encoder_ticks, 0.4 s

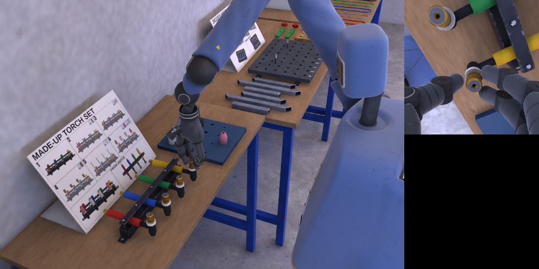R joints 143 12 -125 123 -44 32 -137, 571 36 87, 0 0 -100, 91 -42 0, 21, tips 0 -22 177, 15 21 178, -15 21 178. Torso joints 505. Base. Camera -79 963 998, 45 -68 -58, -86 -52 -5
3670,2179,620,3447,1542,2410,485,21,0,-22,177,15,21,178,-15,21,178,505,0,0,2048

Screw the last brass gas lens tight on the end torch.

3690,2169,594,3450,1578,2413,167,7,0,-15,177,15,15,178,-15,14,178,505,0,0,2048
